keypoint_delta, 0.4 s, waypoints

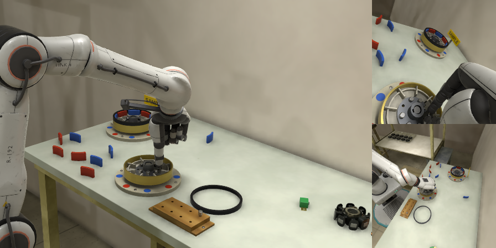R -52 624 1286, -3 100 1, -4 -1 100, 0, tips 21 53 176, 23 80 178, 9 65 89, -14 61 80, -31 60 72. Base. Camera 1544, 1 37 93, 100 -4 0

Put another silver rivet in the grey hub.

R501506500496500501496500501t502511496i502490497m500500500r499500500l501500500 B500500500
